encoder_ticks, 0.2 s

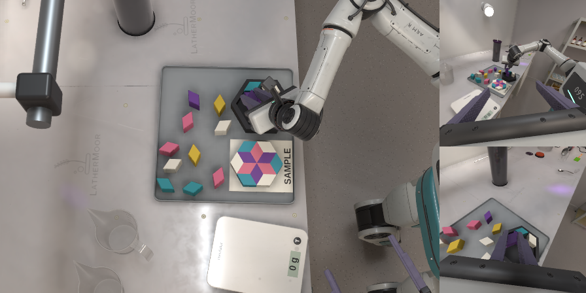R joints 111 43 -110 109 -110 104 125, 507 -333 1008, 30 -57 -76, -90 -44 -1, 25. L joints 40 42 4 135 -73 83 17, 345 96 1184, 23 -91 -36, -88 -35 33, 128. Torso joints 349. Camera 635 259 2414, -3 -32 -95, -100 8 0
3312,2537,796,3289,796,3227,3472,25,2507,2528,2091,3579,1220,2991,2236,128,349

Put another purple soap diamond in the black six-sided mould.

3353,2508,739,3330,854,3213,3554,20,2503,2527,2091,3581,1217,2991,2234,128,350
